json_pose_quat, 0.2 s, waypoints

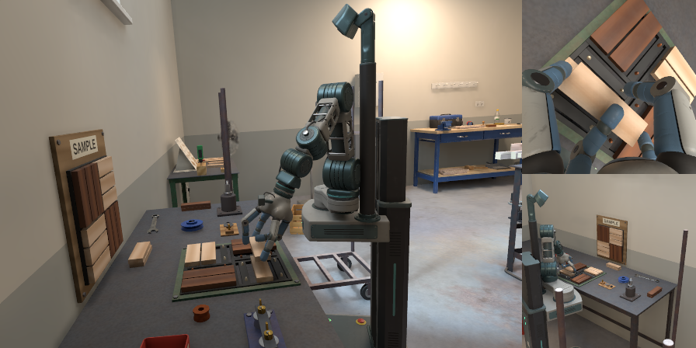R 280 438 81, 43 15 -89, 33 -94 0, 140, tips 0 -80 158, 41 0 158, 0 79 157, 13 0 136. Base. Camera 98 1352 467, 18 -97 -19, -98 -17 -6
{"arm": {"position": [0.280, 0.438, 0.081], "rotation": [0.041, -0.958, -0.162, -0.232], "gripper": 0.140, "thumb": [0.000, -0.080, 0.158], "index": [0.041, 0.000, 0.158], "middle": [0.000, 0.079, 0.157], "ring": [0.013, 0.000, 0.136]}, "base": [0.000, 0.000, 0.000]}

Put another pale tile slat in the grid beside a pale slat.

{"arm": {"position": [0.226, 0.445, 0.057], "rotation": [0.039, -0.958, -0.163, -0.231], "gripper": 0.126, "thumb": [0.000, -0.076, 0.159], "middle": [0.000, 0.072, 0.158]}, "base": [0.000, 0.000, -0.001]}
